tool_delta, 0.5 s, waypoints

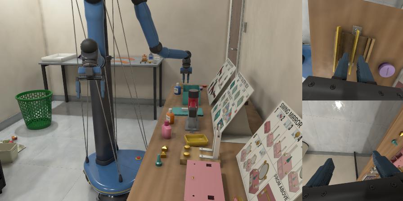R -270 325 1065, 5 90 -43, 99 2 15, 94. L 286 520 2072, 0 100 0, 98 0 -17, 24. Base. Camera 1336, 0 31 95, 100 1 0

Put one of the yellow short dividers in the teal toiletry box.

R500500500 L500500508500500500476 B500500500
